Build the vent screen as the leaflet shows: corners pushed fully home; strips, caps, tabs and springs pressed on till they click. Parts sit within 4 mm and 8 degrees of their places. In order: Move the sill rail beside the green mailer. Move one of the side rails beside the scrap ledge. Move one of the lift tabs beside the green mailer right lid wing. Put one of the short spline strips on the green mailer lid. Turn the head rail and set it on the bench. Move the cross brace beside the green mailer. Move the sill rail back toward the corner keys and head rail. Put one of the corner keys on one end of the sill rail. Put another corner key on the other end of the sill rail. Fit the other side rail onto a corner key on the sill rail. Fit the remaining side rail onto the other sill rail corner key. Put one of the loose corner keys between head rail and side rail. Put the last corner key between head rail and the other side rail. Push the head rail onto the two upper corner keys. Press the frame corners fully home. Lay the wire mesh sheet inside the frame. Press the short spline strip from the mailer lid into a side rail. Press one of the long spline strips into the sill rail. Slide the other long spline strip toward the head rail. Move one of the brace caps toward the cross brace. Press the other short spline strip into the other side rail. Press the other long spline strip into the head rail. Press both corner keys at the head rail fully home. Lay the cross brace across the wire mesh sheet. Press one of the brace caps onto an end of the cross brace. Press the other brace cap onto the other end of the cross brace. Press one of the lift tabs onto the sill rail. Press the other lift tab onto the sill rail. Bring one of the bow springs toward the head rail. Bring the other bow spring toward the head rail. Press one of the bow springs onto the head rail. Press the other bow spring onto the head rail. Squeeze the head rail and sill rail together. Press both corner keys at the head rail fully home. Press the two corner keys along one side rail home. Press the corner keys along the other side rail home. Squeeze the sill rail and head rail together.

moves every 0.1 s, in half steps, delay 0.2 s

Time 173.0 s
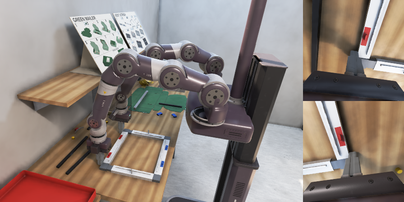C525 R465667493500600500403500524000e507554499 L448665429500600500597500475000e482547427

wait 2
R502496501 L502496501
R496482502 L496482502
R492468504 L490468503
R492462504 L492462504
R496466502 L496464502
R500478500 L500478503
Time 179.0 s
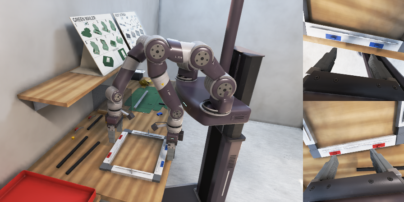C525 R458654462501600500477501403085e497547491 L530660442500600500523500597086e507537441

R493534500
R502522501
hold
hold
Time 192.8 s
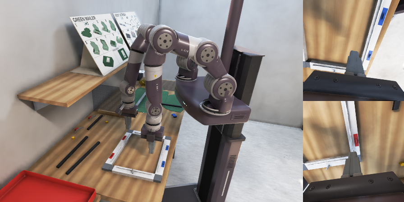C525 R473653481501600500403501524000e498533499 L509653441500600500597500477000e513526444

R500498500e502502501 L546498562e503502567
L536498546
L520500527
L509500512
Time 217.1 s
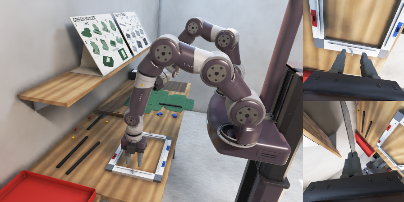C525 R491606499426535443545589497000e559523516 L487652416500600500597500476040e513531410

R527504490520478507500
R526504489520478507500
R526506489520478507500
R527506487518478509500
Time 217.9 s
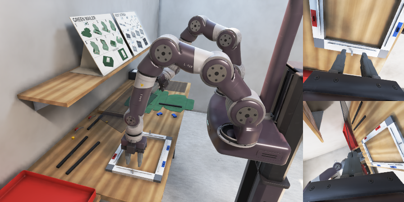C525 R501609495441545433530589534000e561521516 L487652416500600500597500476040e513531410

R525520476514472505500
R524526471509472504500
R523530462508472503500
R521538451503472500500
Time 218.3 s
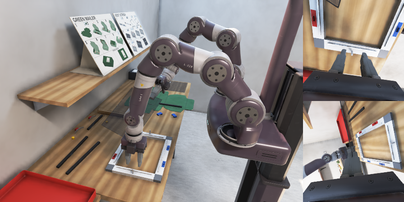C525 R506613490453550427518586547000e559523515 L487652416500600500597500476040e513531410

R520546440501472496500
R515550436496476492500
R512546440496480489500
R511538448494486491500
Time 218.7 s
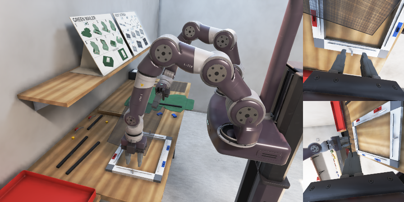C525 R510623479470551420511586550000e551530513 L487652416500600500597500476040e513531410

R509528462496492492500
R505514479498496496500
hold
hold
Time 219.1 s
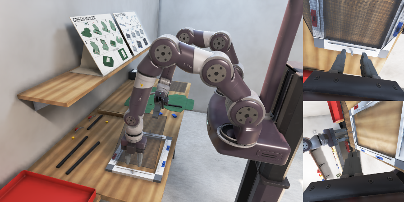C525 R511629471479550416512586549000e546535510 L487652416500600500597500476040e513531410

hold
hold
R505502496
R506506495
R506508492498500499500
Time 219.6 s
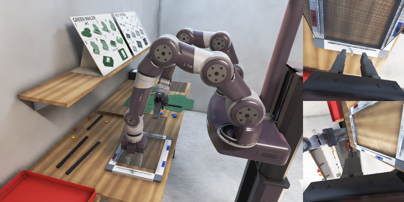C525 R511629471479550416512586549000e546536510 L487652416500600500597500476040e513531410

R507508490498498499500
R508506493
R506504495
hold
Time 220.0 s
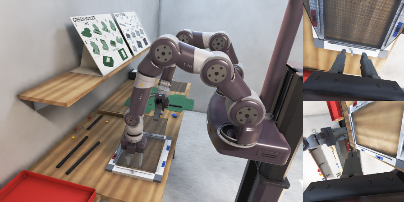C525 R512631469480550416512587548000e545537510 L487652416500600500597500476040e513531410

R504500498
hold
hold
R501502498
R501504496
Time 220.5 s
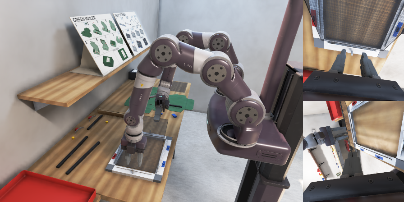C525 R513632469480550416512587548000e545537510 L487652416500600500597500476040e513531410

R501504496
R501502496
R501502496
R501500496500500500540
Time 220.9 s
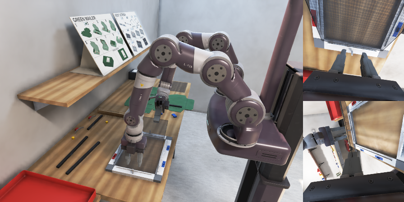C525 R512633468480550416512587548000e544538509 L487652416500600500597500476040e513531410

hold
hold
hold
hold
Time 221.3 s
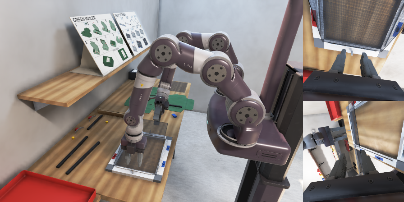C525 R512633468480550416512587548040e544539509 L487652416500600500597500476040e513531410

hold
R503502500503500500500
R505522506515500496500
R507546515528500493500
R506556519533500492500
R504556518533500492500
R505552514532500494500
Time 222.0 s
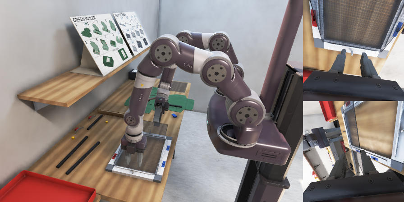C525 R513640470482561423515579559040e543539507 L487652416500600500597500476040e513531410

R506550512529500494500
R506546509524500495500
R504542508519500494500
R502534507512500497500
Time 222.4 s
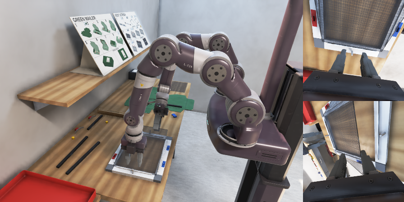C525 R514652473486577438518563575040e541541503 L487652416500600500597500476040e513531410

R502526507508502499500
R505516506
R506504509
R506498512
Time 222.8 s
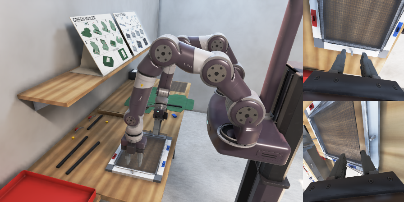C525 R514658474487582444520558579040e540544502 L487652416500600500597500476040e513531410

R505498514
R504498511
R504498511
R504498511
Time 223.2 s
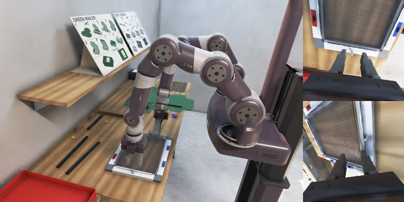C525 R514658477487582444520558579040e540544504 L487652416500600500597500476040e513531410

R505496514
R507488518
R509474519
R507460518
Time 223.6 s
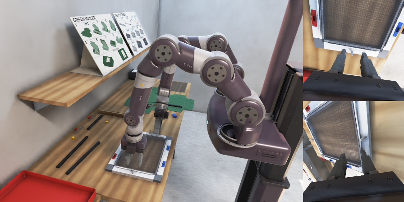C525 R515658479487582444520558579040e541543506 L487652416500600500597500476040e513531410

R505454514
R505468506
hold
hold
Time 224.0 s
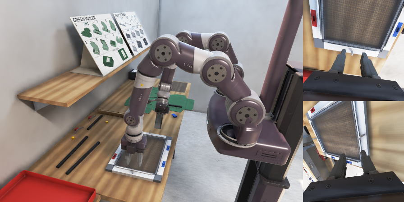C525 R516650483487582444520558579040e544536508 L487652416500600500597500476040e513531410

hold
hold
B501500500
B509503500
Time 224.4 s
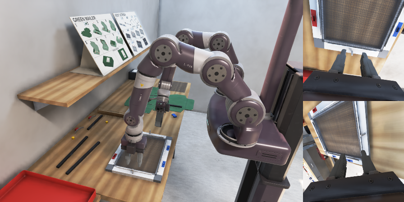C525 R516649483487582444520558579040e544536508 L487652416500600500597500476040e513531410

B522509499
B537515499
B546519499
B548519499
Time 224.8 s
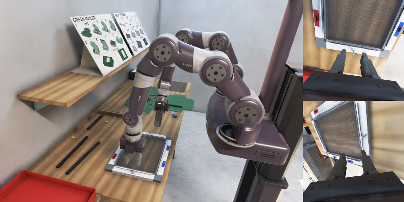C525 R512649482486581444520558579040e536536507 L483651416499600500597501475040e505531409

B542517498
B529512499
B513505500
hold
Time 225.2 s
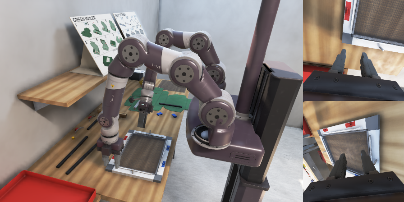C525 R489650480487582444521557579040e518536505 L460653413501600500597499475040e486531407

hold
hold
hold
hold
